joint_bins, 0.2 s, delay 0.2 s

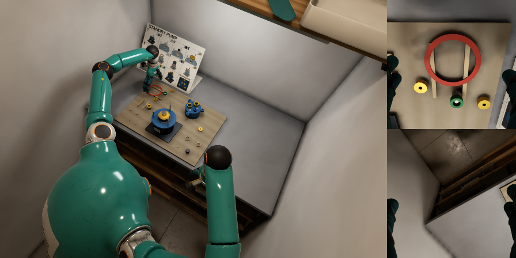R joints -5 140 77 104 -39 104 154, 325 -180 358, 0 0 -100, 0 100 0, 126, tips 0 -75 146, 12 74 147, -12 74 147. L joints 97 98 -84 65 -72 83 16, 481 615 76, 0 -1 -100, 89 46 -1, 126, tips 0 72 146, 12 -71 147, -12 -71 147. Torso joints 400. Base. Camera 72 -377 1145, 36 45 -82, 87 -49 11

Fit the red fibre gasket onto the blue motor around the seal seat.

128 128 128 128 128 128 128 255 128 128 128 128 128 128 128 128 128 125 129 130 127 128 128 92 189 128 125 128 128 135 128 128 135 128 128 128 128 128
